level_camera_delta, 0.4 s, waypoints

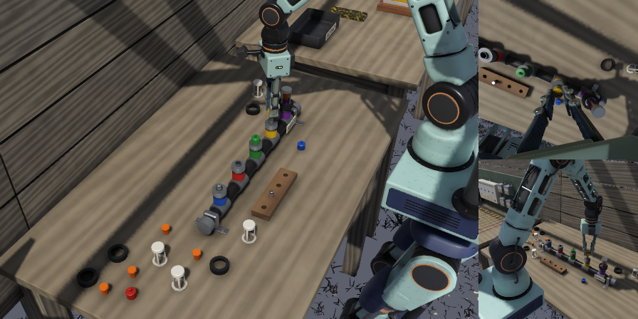R 81 859 1216, -1 100 0, -22 0 98, 21. Base. Camera 1004, -1 65 76, 100 1 0

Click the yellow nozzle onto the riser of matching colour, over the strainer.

R500512500500500500479 B500500500
